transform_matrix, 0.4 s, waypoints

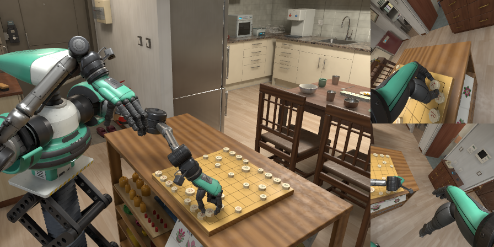R 467 -172 427, 0 0 -100, 100 0 0, 96, tips 15 -12 123, 21 106 124, 4 106 125, -13 107 122, -28 104 102. L 652 -1 66, -1 0 -100, -98 -18 1, 13, tips 15 -27 124, 15 -67 125, 6 -45 62, -10 -43 56, -22 -41 51. Base. Camera 892 -798 751, -35 85 -40, 93 37 -2
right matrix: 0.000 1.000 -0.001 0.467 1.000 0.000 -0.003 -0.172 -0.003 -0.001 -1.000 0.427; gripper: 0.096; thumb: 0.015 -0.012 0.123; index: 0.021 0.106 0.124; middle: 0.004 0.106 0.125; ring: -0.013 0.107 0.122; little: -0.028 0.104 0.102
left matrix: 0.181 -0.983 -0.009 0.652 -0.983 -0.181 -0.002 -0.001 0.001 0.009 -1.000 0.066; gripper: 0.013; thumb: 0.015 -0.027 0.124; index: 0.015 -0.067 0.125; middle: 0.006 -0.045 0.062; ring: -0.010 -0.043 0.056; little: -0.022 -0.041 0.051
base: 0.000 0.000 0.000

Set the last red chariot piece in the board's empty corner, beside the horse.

right matrix: 0.000 1.000 -0.001 0.466 1.000 0.000 -0.002 -0.171 -0.002 -0.001 -1.000 0.428
left matrix: 0.158 -0.987 0.003 0.660 -0.987 -0.158 -0.003 -0.021 0.003 -0.003 -1.000 0.065; gripper: 0.000; thumb: 0.016 -0.039 0.121; index: 0.016 -0.054 0.122; little: -0.021 -0.041 0.051
